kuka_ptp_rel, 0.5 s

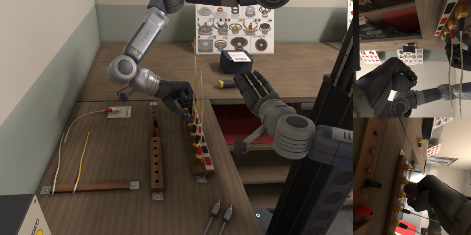R joints 20 81 -120 69 -44 102 -21, 314 -87 65, -56 55 -62, -70 -71 0, 1, tips 15 36 124, 16 58 126, 7 45 63, -10 43 56, -22 42 51. L joints -44 -40 11 127 97 -55 123, 200 -57 196, 34 -82 46, 48 57 66, 0, tips 15 -41 123, 22 -51 126, 4 -50 125, -12 -51 122, -27 -53 109. Torso joints 627. Base. Camera 466 542 493, -14 -82 -56, -99 15 3

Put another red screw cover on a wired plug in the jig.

R: PTP_REL {A1 35.57, A2 -1.58, A3 -3.82, A4 27.32, A5 5.89, A6 -37.94, A7 22.89}
R: GRIP(0.0)
R: SET_thumb({thumb_x 0.5, thumb_y 1.0, thumb_z 0.0})
L: PTP_REL {A1 0.02, A2 0.00, A3 0.11, A4 -0.04, A5 0.11, A6 -0.11, A7 -0.03}
